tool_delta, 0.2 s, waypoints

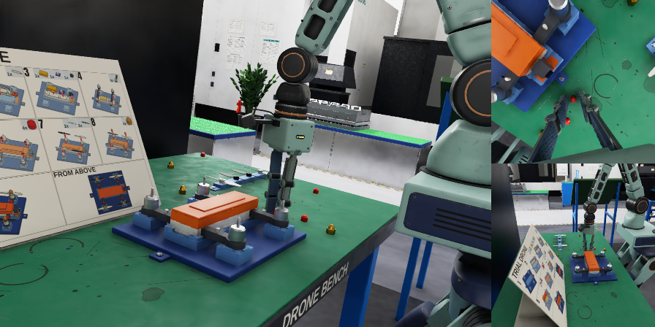R 99 266 874, 0 100 -1, -41 1 91, 27. Base. Camera 287, 3 21 98, 99 -13 0

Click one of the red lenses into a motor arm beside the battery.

R500500500500500500481 B500500500
